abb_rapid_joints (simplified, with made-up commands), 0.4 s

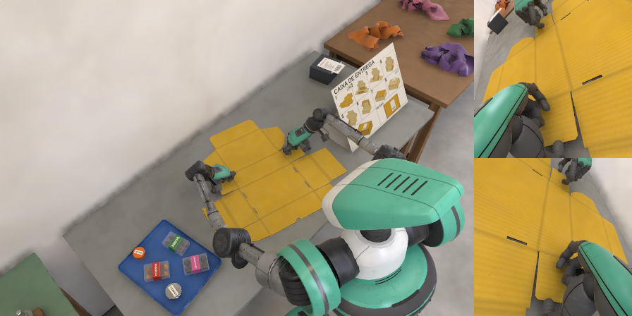R joints 69 21 -48 43 83 -73 -67, 641 -161 5, -2 -2 -100, 28 96 -2, 31, tips 14 15 108, 16 78 108, 6 44 74, -10 40 66, -21 39 59. L joints 65 21 -35 43 74 -78 -72, 642 191 7, 1 2 -100, -27 96 1, 31, tips 16 -14 108, 16 -78 108, 6 -44 74, -10 -40 66, -22 -39 60. Torso joints 232. Base. Camera -263 486 1378, 58 -23 -78, -46 -89 -7
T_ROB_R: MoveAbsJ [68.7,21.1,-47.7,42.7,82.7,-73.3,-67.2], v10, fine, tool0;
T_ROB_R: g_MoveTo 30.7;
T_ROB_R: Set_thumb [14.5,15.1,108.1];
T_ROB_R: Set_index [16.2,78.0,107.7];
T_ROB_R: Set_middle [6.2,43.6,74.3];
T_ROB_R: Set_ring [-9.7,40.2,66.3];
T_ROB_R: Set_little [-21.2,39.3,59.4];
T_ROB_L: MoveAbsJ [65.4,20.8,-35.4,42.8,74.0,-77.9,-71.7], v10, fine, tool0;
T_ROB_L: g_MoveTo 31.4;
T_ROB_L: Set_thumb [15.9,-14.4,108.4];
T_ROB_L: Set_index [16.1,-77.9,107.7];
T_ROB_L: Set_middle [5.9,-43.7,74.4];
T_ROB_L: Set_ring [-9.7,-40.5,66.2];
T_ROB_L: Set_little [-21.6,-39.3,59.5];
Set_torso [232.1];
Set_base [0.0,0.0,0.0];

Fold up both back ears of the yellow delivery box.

T_ROB_R: MoveAbsJ [59.1,28.0,-39.4,58.3,89.5,-66.8,-65.3], v200, fine, tool0;
T_ROB_R: g_MoveTo 13.9;
T_ROB_R: Set_thumb [17.5,21.1,104.1];
T_ROB_R: Set_index [16.2,78.1,107.7];
T_ROB_R: Set_middle [6.2,43.6,74.4];
T_ROB_R: Set_ring [-9.8,40.2,66.4];
T_ROB_R: Set_little [-21.0,39.3,59.4];
T_ROB_L: MoveAbsJ [61.3,22.3,-27.2,46.1,83.1,-78.0,-76.0], v100, fine, tool0;
T_ROB_L: g_MoveTo 13.1;
T_ROB_L: Set_thumb [17.9,-21.4,103.4];
T_ROB_L: Set_index [15.4,-78.0,107.5];
T_ROB_L: Set_middle [5.9,-43.7,74.6];
T_ROB_L: Set_ring [-9.7,-40.5,66.3];
T_ROB_L: Set_little [-21.5,-39.3,59.5];
Set_base [-0.1,0.0,0.0];
